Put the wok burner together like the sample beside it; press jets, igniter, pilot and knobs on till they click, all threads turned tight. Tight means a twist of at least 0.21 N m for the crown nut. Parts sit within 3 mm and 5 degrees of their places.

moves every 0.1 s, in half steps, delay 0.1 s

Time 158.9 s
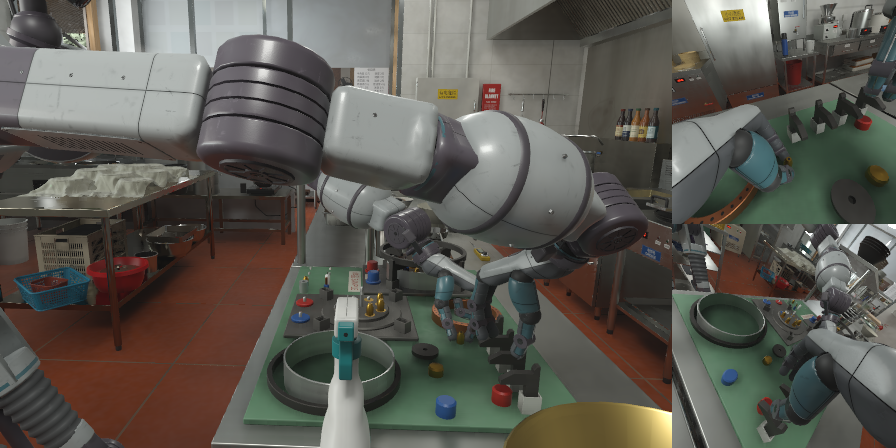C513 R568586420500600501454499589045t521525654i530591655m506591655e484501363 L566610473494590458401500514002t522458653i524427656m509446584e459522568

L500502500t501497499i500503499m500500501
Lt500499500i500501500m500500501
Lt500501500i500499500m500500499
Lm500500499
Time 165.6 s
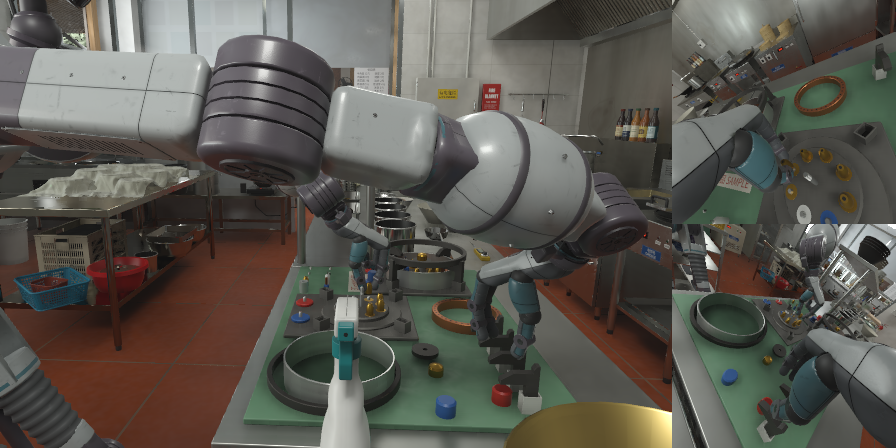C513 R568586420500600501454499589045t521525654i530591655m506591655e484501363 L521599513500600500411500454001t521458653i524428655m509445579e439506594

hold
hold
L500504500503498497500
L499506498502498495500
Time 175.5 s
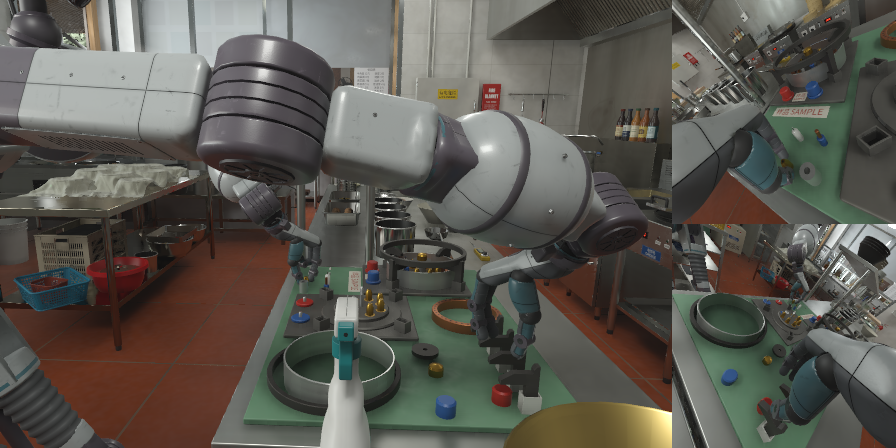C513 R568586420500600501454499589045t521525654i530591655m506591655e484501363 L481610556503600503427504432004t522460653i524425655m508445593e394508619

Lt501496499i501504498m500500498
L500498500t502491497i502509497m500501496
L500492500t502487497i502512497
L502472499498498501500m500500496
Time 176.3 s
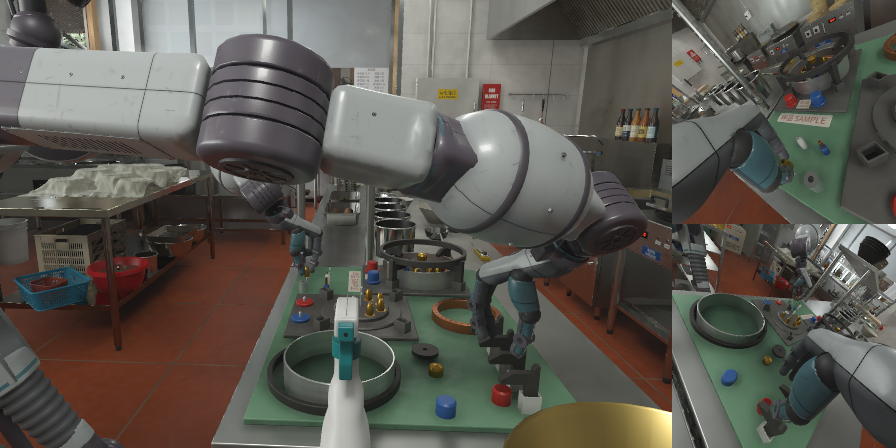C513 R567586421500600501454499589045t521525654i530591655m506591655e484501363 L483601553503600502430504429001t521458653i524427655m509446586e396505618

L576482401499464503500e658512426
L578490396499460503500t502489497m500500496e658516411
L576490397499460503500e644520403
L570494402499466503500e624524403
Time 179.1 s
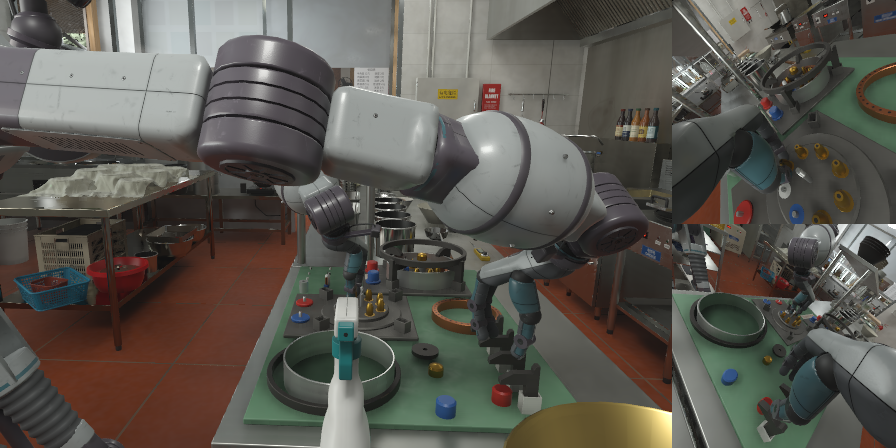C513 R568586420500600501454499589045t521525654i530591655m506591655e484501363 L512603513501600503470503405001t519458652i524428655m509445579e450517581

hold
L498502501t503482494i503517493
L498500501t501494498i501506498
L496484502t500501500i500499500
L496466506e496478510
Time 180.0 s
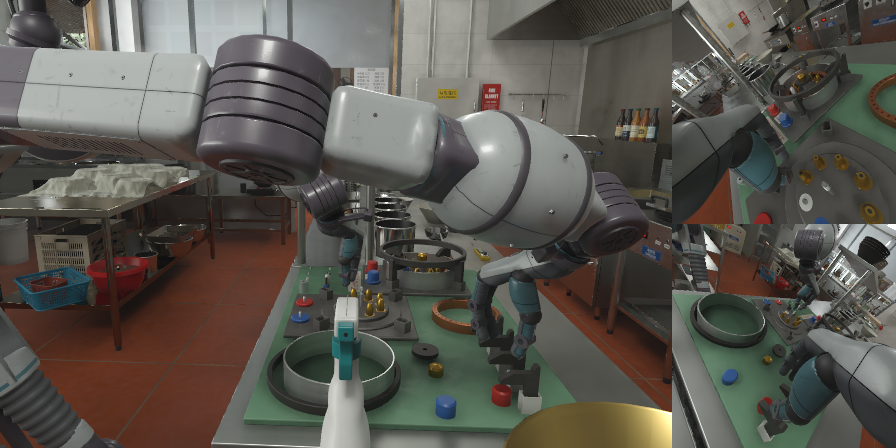C513 R568586420500600501454499589045t521525654i530591655m506591655e484501363 L509596522501600503467503406003t519460652i524427655m509445579e445512587

L459498606502520499500m500501510e398476583
L459498604502522499500t501504500i499494500e393478577
L458502597502520499500t501501500m500499505e394482568
L464502586499514498500m500500503e400486557
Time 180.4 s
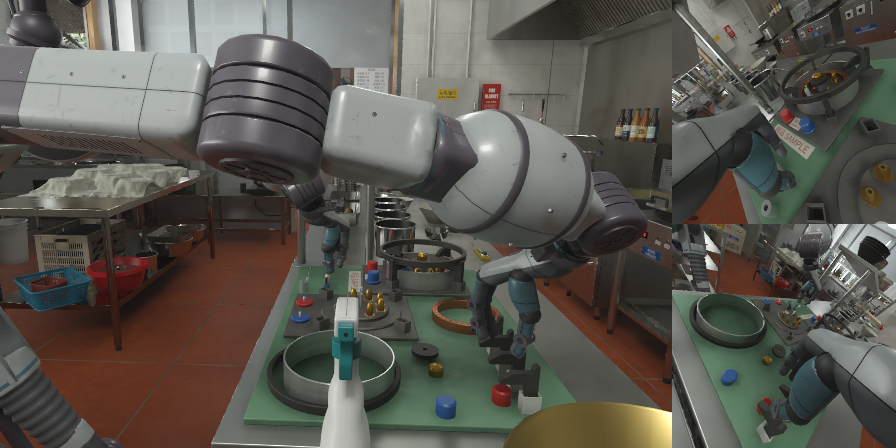C513 R568586421500600501454499589045t521525654i530591655m506591655e484501363 L500595544502600504452504412015t521467653i523417655m509446589e425507605

L476514562499510498500m500500503e430494535
L485526537500506500500m500500503
L495520515
hold
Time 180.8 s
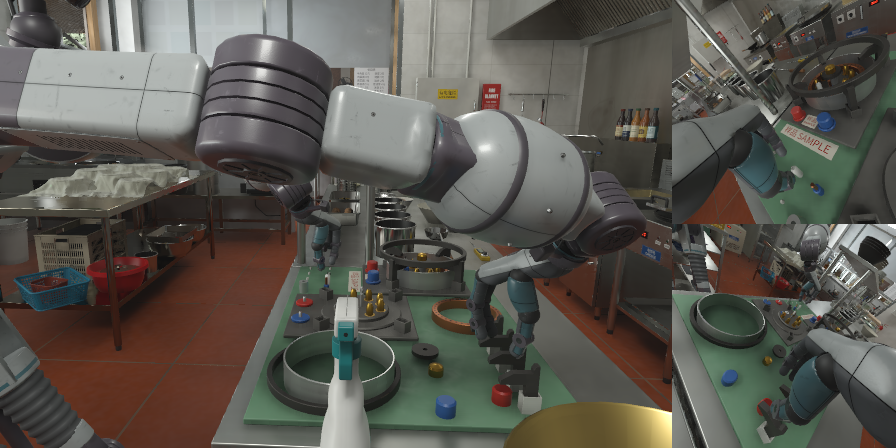C513 R567586421500600501454499589045t521525654i530591655m506591655e484502363 L495598555503600503447504415015t521467653i523417655m509446592e410505613

hold
hold
R498498501 L498498501
R500498500 L500498500
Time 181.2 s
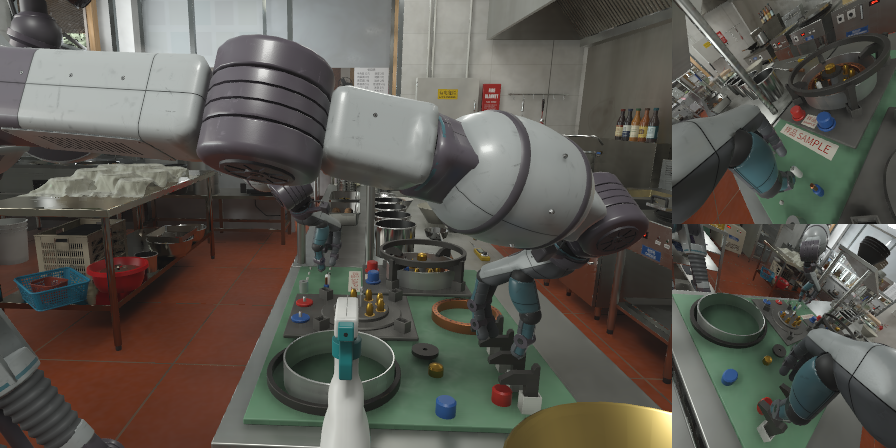C513 R568586420500600501454499589045t521525654i530591655m506591655e484501363 L495599555503600503447504415015t521467653i523417655m509446593e409506613

R502498499e501500493 Le499508503
R502498499e502504488 L502498499
Re502508484 Le496520506
Re503506481 L503494501e494522507
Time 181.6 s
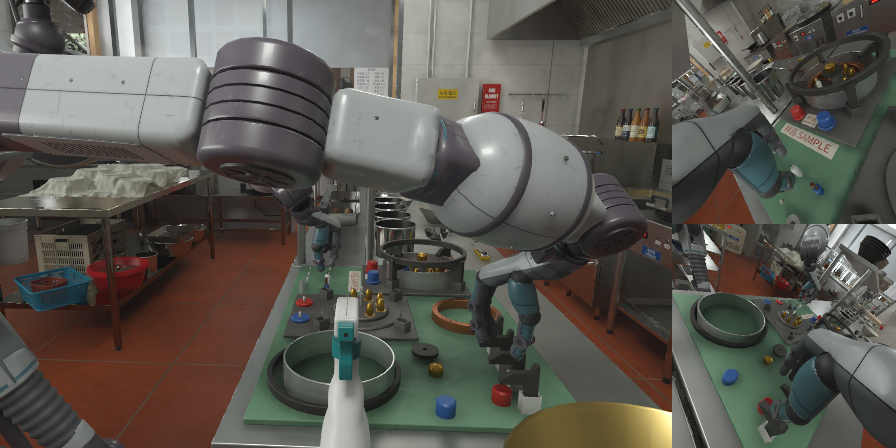C513 R568586420500600501454499589045t521525654i530591655m506591655e485502362 L495599555502600503447504415015t521467653i523417655m509446593e409507614

R498498501e502512480 Le494528507
Re502514480 Le494532507
Re502514480 Le494532507
Re501520482 Le494534507
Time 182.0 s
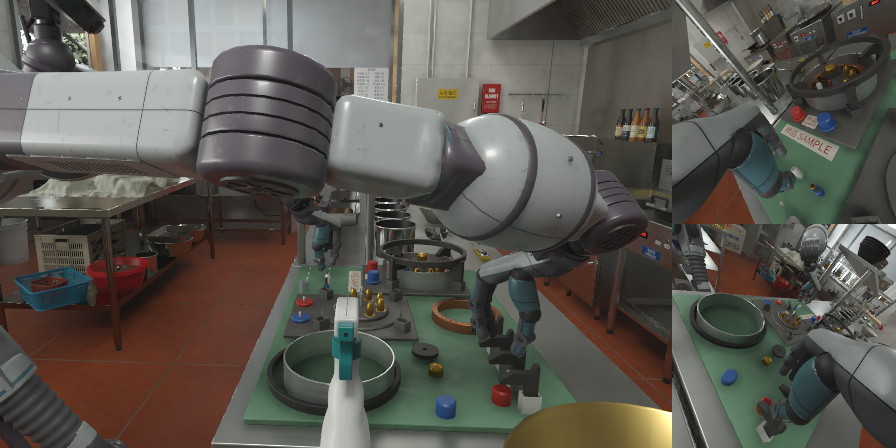C513 R568585420500600501454499589045t521525654i530591655m506591655e485504358 L495598555503600503447504415015t521467653i523417655m509446593e408513615

Re502520484 L500498500e494532507
Re501518487 L500498500e496532506
R500502500e501520487 Le496534506
Re502520488 L500500500e496532506
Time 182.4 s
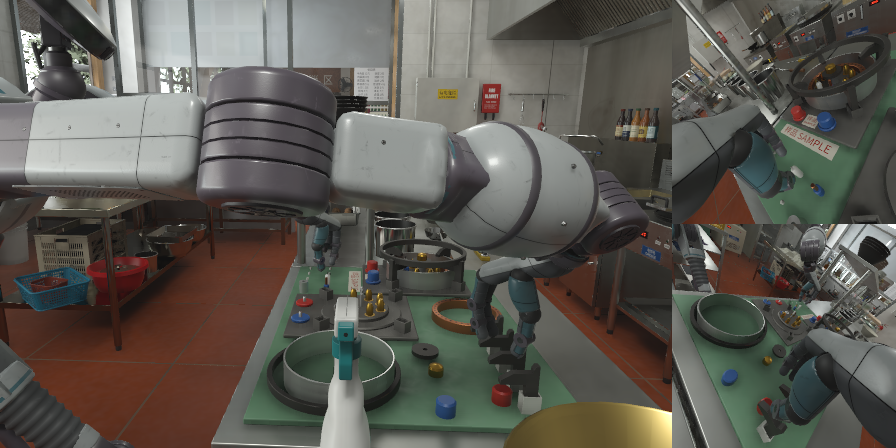C513 R568586420500600501454499589045t521525654i530591655m506591655e485508354 L495598555503600503447504415015t521467653i523417655m509446593e407520617

Re501520491 Le497528503
R500500500e501516493 L500500500e499524503
Re500512494 L500502500e499520503
R497506499 Le499518503
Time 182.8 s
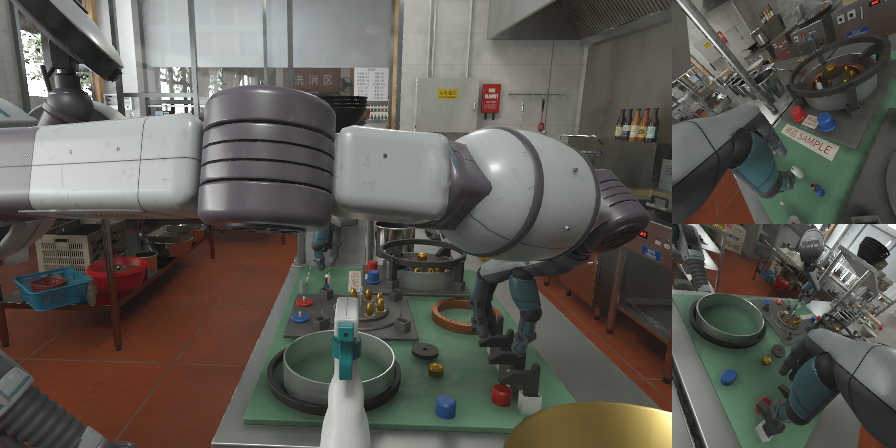C513 R568586420500600501454499589045t521525654i530591655m506591655e486512352 L495598555503600503447504415015t521467653i523417655m509446593e406526618

hold
R500504500 L500502500e502508499
Le500508500
R500504500
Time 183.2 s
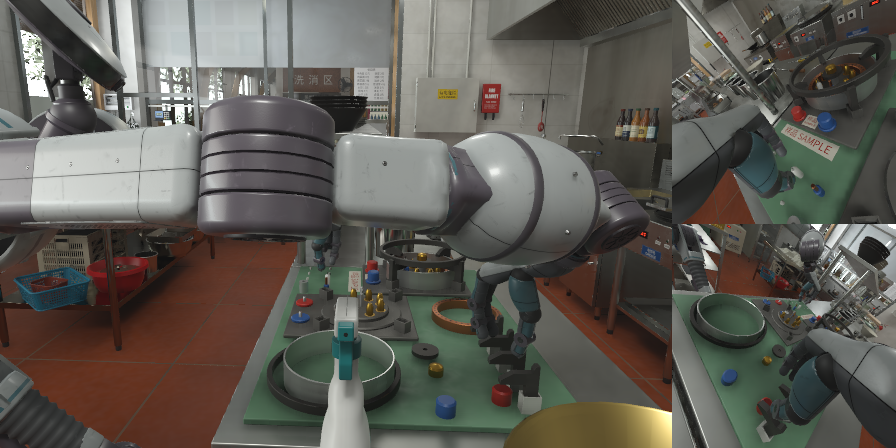C513 R568586420500600501454499589045t521525654i530591655m506591655e486514351 L495598555503600503447504415015t521467653i523417655m509446593e406528618

hold
hold
hold
L500528500t500498500i500502500
L502550499t500496500i500504500
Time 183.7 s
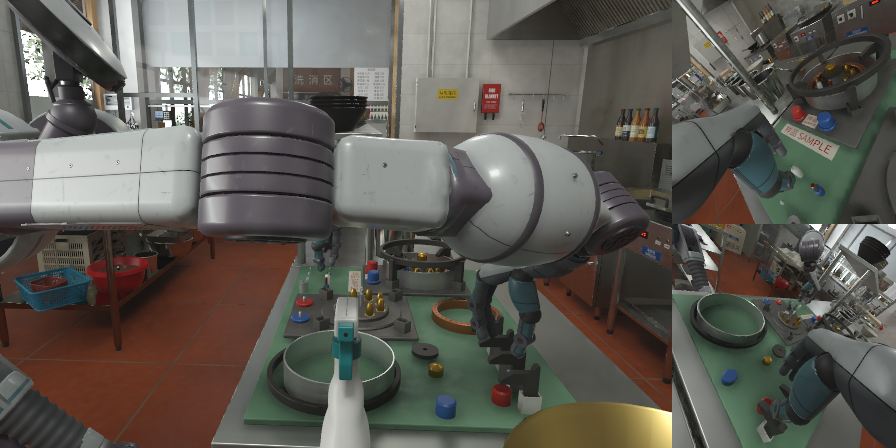C513 R568586420500600501454499589045t521525654i530591655m506591655e486514351 L495598555503600503447504415015t521467653i523417655m509446593e406529618

L503552501
L503538501t500496500i500504500
L500520500t500497500i500504500
Lt500497500i500504500
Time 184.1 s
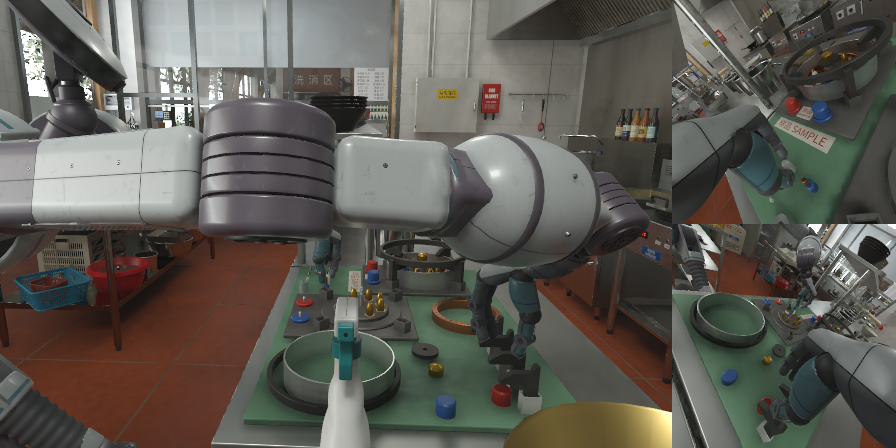C513 R568586421500600501454499589045t521525654i530591655m506591655e486514351 L496608555502600503447504415009t521463653i523420655m509446593e407533617

Lt500497500i501504500
Lt500497500i501505500
Lt500497500
Lt500496500i500504500
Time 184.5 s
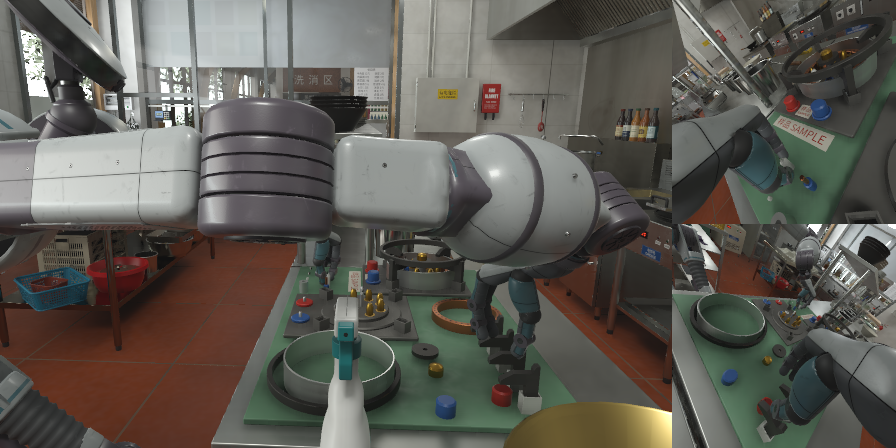C513 R568586420500600501454499589045t521525654i530591655m506591655e486514351 L495609555503600503447504415004t521459653i524425655m509446593e407533617

Lt500499500i500501500
Lt501495498i501506498m500500498
Lt501491497i502510496m500501496
L500498500t501490497i502511496
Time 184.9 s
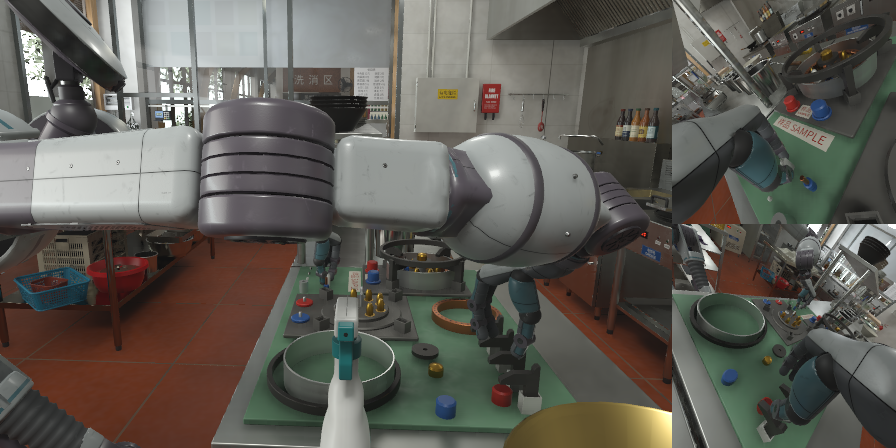C513 R568586420500600501454499589045t521525654i530591655m506591655e486514351 L496609555503600503447504415002t521458653i524427655m509446592e407533617

L500492500t501489497m500500496
L501472497501504502500m500500496
L502452490501510502500t501489497i501510497m500500496e498478501
L508438462500522500500m500500496
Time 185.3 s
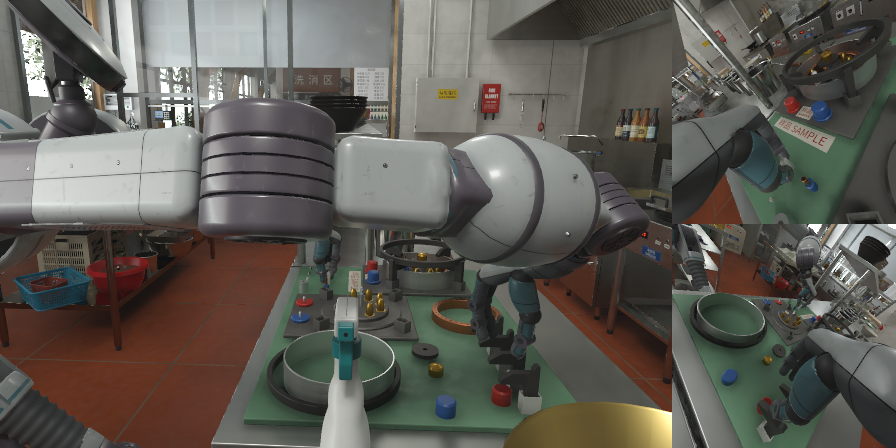C513 R568586420500600501454499589045t521525654i530591655m506591655e486514351 L496606555502600503446504416000t521458653i525429654m509446587e407532618

L515438433498534501500t501488497m500500496
L520458407497546503500m500500496
L524480395497552503500t502489497m500500496e545488483
L525494388499556503500e554494478
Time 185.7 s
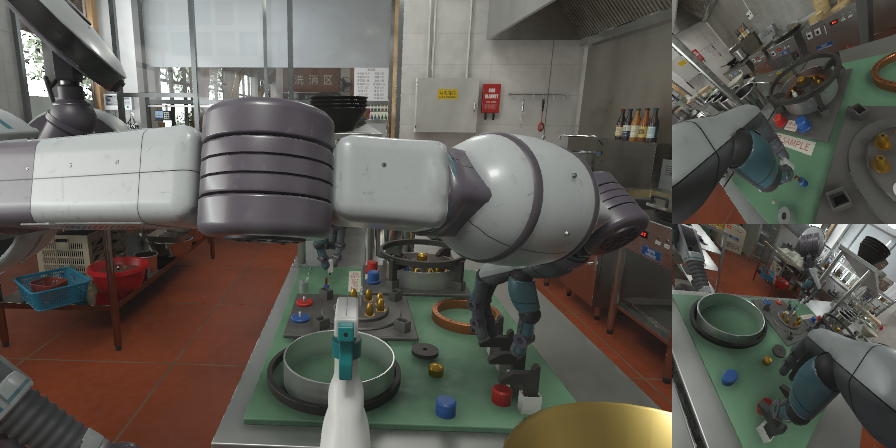C513 R568586420500600501454499589045t521525654i530591655m506591655e486514352 L498594542502600502428503431000t521457653i524428655m509446582e411528616

L525498388498556501500i502512496m500499498e555494475
L524502390496550502500e558498472
L523508399497542503500e561502468
L519516425496528502500e546508475
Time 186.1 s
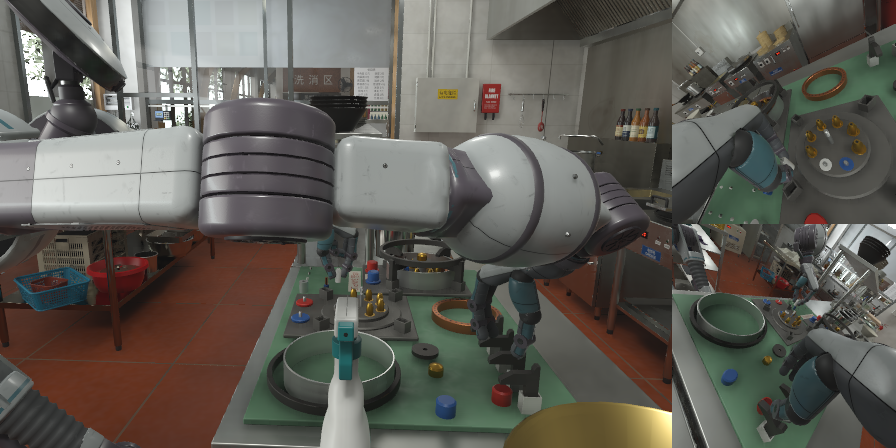C513 R568586420500600501454499589045t521525654i530591655m506591655e486515352 L503594519500600501407501464000t521457653i524428655m509445579e423527610

L510528457498514501500e527512487
L504522483497506499500
hold
hold
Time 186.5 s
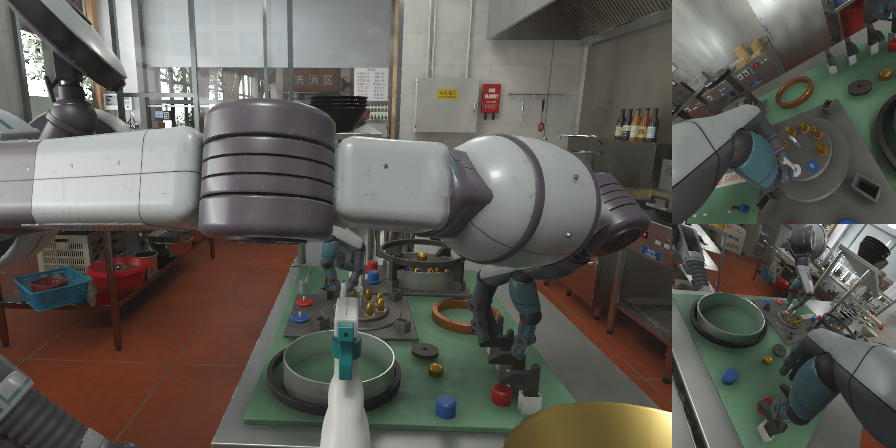C513 R568586420500600501454499589045t521525654i530591655m506591655e486514351 L506598508499600501403500477000t521457653i524428655m509445579e431528606

hold
L498506501501500497500t502486495i502514495m500499500
L496512502502500495500t503478492i504522491
L496516502t503477491i504523490
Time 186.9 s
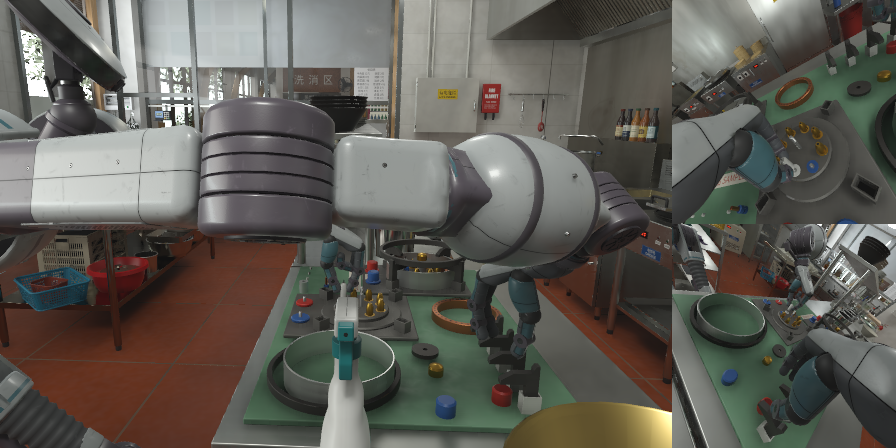C513 R568586420500600501454499589045t521525654i530591655m506591655e486514352 L506598508500600500403500477000t521457653i524428655m509445579e430529606

L498518501501500497500t503477491i504524490
L500524500
L500530500
L500530500
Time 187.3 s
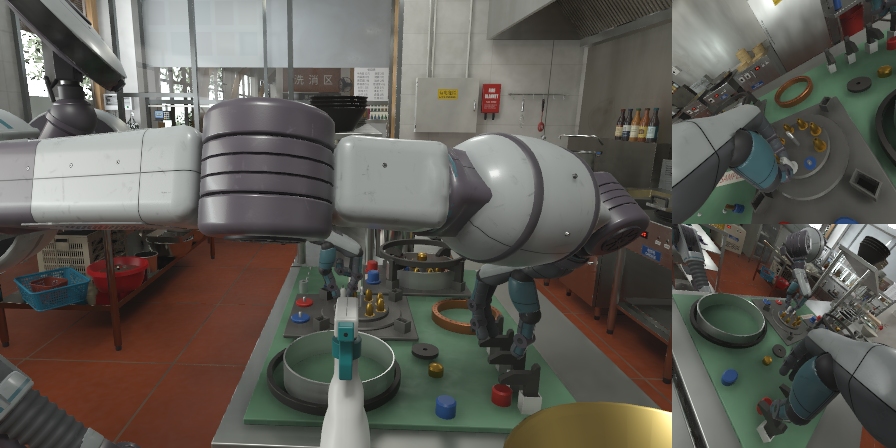C513 R568586420500600501454499589045t521525654i530591655m506591655e486514351 L505602508503600501403503477000t521456652i524429654m509444579e430531606

L501536502
L501538502e504508498
L501534502
L501524502
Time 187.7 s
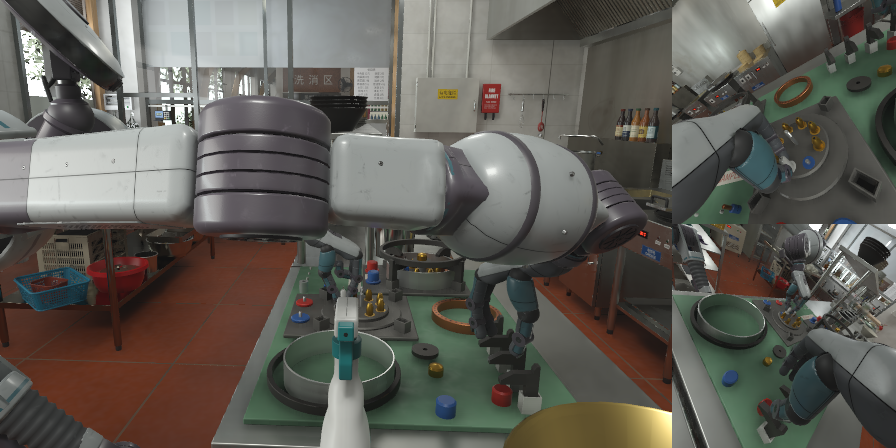C513 R567585420500600501454499589045t521525654i530591655m506591655e486514352 L505603508504600501403504477000t521456652i524429654m509444579e430532606

L501512502
L501504502
L501500502
L500500500
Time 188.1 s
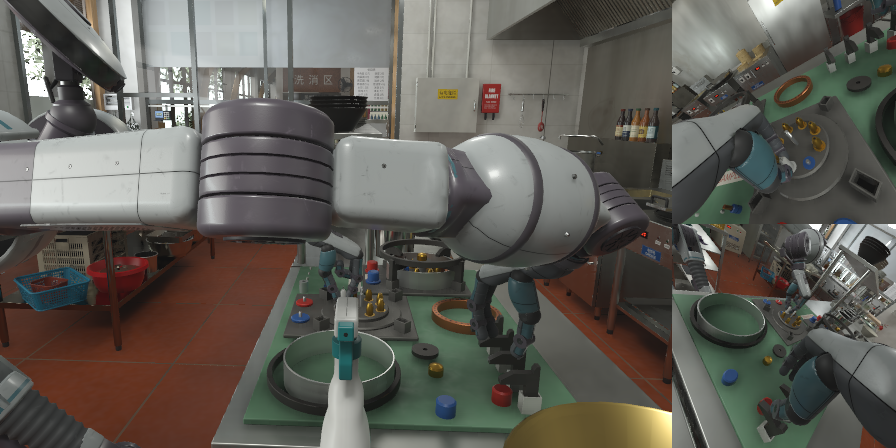C513 R568586420500600501454499589045t521525654i530591655m506591655e486515351 L506602508503600501403503477000t521456652i524429654m509444579e430531606

hold
hold
R502502499500476500500 L500502500t501488497i502512496
R506504500500452500500 Lt499500500i500501500
R508506503500442500500 L501486502t500501500i500499500
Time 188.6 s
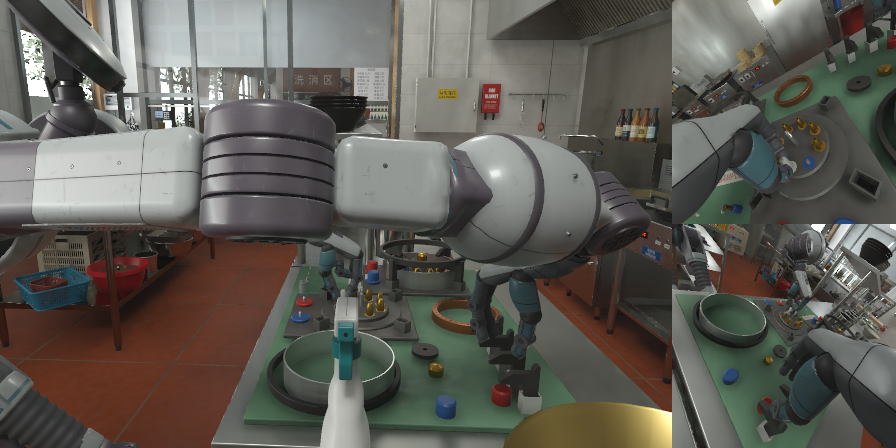C513 R568586420500600501449499586045t521525654i530591655m506591655e487515353 L505602508503600501403503477000t521456652i524429654m509444579e430531606

R505506502498442501500 L500466504
R504504500498442501500 L496452512500498500500t501500499i500500499e485474511
R502502499498440501500 L489450526500494500500t501500500i500499500e473472518
R503504501498440501500 L482466555500488500500t501505500i499493500m500500502e448486530
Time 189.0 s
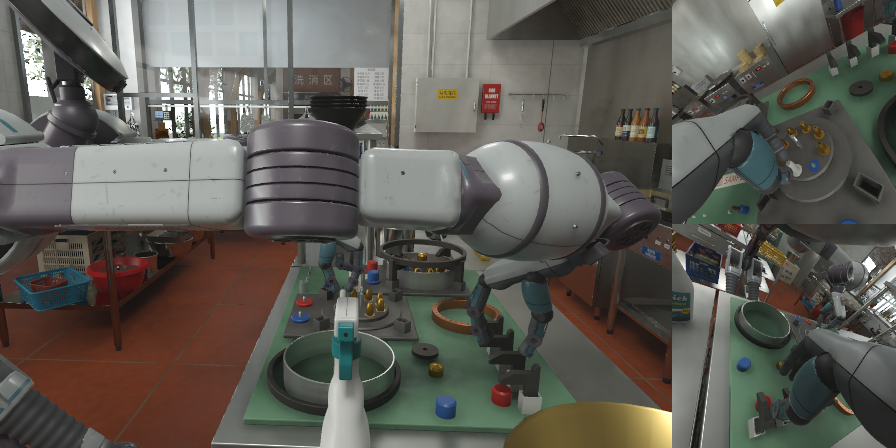C513 R569587420499600502418498558045t521525654i530591655m506591655e492519370 L505596509503600501403503477002t520458652i524428654m509444579e429529607

R503506503496442502500 L474486584500482500500t500508501i498490501m500502508e424496540
R503504503496442500500 L471498603499478498500m500501505e407498543
R502506504497440499500e505484565 L468504604499476498500t500505501m500501508e407502541
R502504499498440501500e502470562 L469508597500478500500i500498500m500500506e408506534
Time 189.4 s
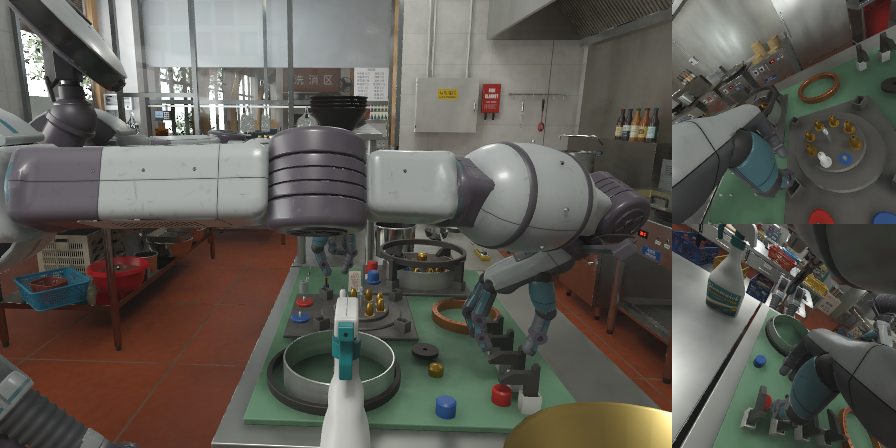C513 R570588420498600501402498518045t521525654i530591655m506591655e495521385 L501592525503600501406503465012t521464653i523419655m509446585e414527615

R502506499498444501500 L474518584500482500500m500500506e420508527
R500516500498462501500 L485530554500488500500e455510512
R500524500497482499500 L494536522m499500503e483510505
R502520499497494499500 L500526504
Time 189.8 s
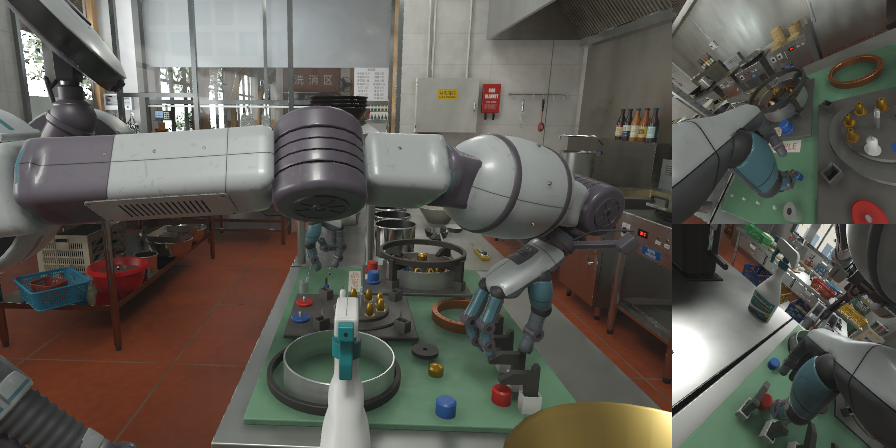C513 R570589420498600500402498481045t521525654i530591655m506591655e496517394 L495595542504600501412504453015t521467653i523417655m509446591e398528620

hold
hold
R498498501500500500500
L500504500t501498500i500502500
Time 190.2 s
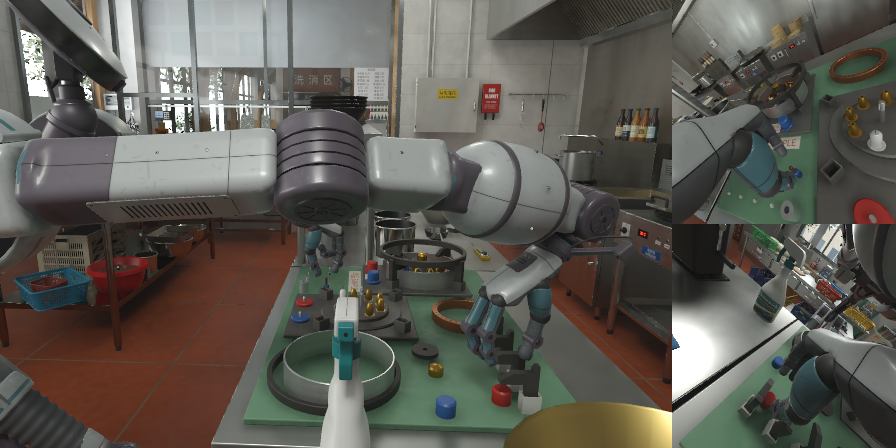C513 R570591420498600499402498478045t521525654i530591655m506591655e496517395 L495599543504600501412504453015t521467653i523417655m508446593e398529620

L502528499t500495500i500505500
L502550499502500499500t500495500
L500550500t500495500i500505500
L500538500t500496500i501505500
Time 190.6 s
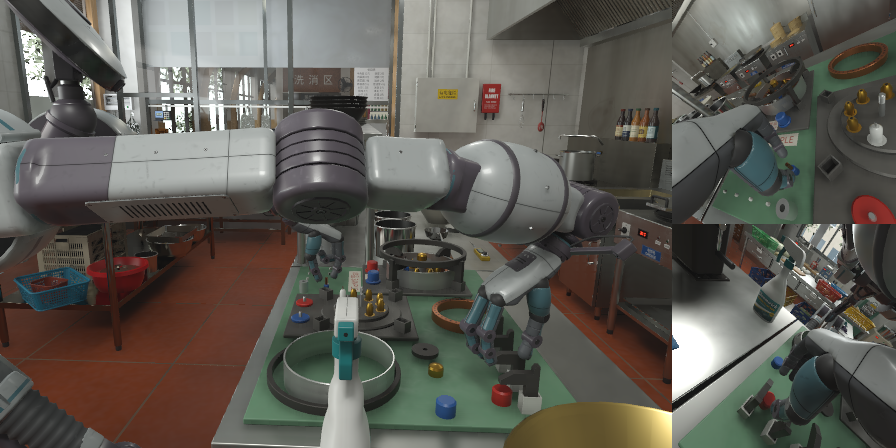C513 R570591420498600499402498478045t521525654i530591655m506591655e496517395 L495604543504600502412504453010t521463653i523421655m508446593e399531620

L499520498t500496500i501505500
Lt500496500i501505500
L500500500t500496500i500505500
Lt500498500i500503500
